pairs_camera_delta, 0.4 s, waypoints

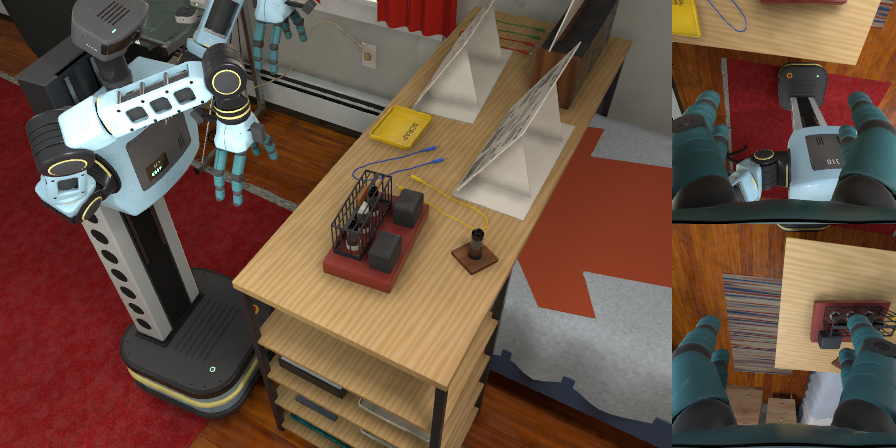R -164 -94 1160, 6 68 73, 42 -68 60, 112, tips 19 -66 131, 19 66 131, -19 66 131, -19 -66 131. L -116 -369 1329, 6 68 73, -43 68 -60, 112, tips 19 66 131, 19 -66 131, -19 -66 131, -19 66 131. Base. Camera 1969, -6 -68 -73

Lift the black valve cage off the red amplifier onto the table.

R: position x=+8 y=+3 z=+1 rotation rx=+0.1 ry=-0.3 rz=+0.2 index index_x=+0 index_y=+0 index_z=+0 middle middle_x=+0 middle_y=+0 middle_z=+0 | L: position x=+9 y=+4 z=+1 rotation rx=+0.1 ry=-0.3 rz=+0.2 | base forward=+30 left=+63 turn_left=-8.5
